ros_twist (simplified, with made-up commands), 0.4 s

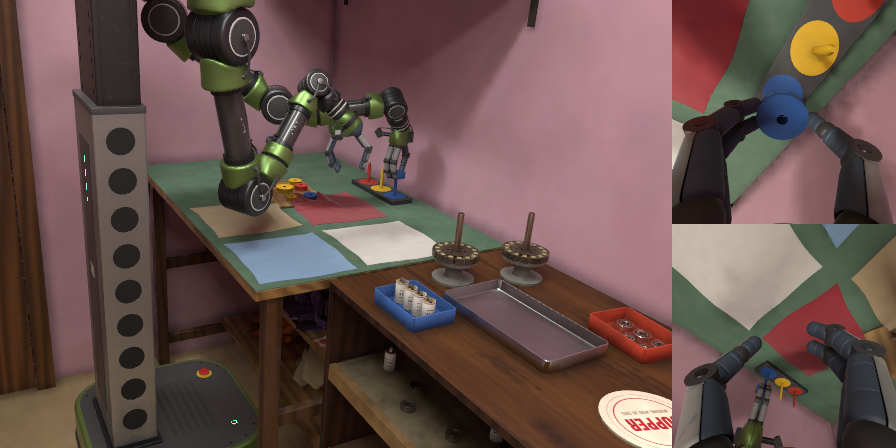R 485 -115 983, 20 2 -98, -77 62 -15, 49, tips 0 -34 145, 12 33 146, -12 33 146. L 761 48 896, 0 0 -100, 87 49 0, 48, tips 0 32 145, 12 -32 147, -12 -33 147. Base. Camera -405 -1582 1445, 47 81 -35, 87 -48 6

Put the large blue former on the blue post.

right_twist: {linear: {x: 0.000, y: 0.000, z: 0.000}, angular: {x: 0.00, y: 0.00, z: 0.00}}
right_gripper: {position: 0.050}
right_thumb: {thumb_x: 0.000, thumb_y: 0.000, thumb_z: 0.000}
right_index: {index_x: 0.000, index_y: 0.000, index_z: 0.000}
right_middle: {middle_x: 0.000, middle_y: 0.000, middle_z: 0.000}
left_twist: {linear: {x: 0.001, y: 0.001, z: -0.013}, angular: {x: 0.00, y: 0.00, z: 0.00}}
left_gripper: {position: 0.033}
left_thumb: {thumb_x: 0.000, thumb_y: 0.000, thumb_z: 0.000}
left_index: {index_x: 0.000, index_y: 0.000, index_z: 0.000}
left_middle: {middle_x: 0.000, middle_y: 0.000, middle_z: 0.000}
cmd_vel: {linear: {x: 0.000, y: 0.000}, angular: {z: 0.000}}
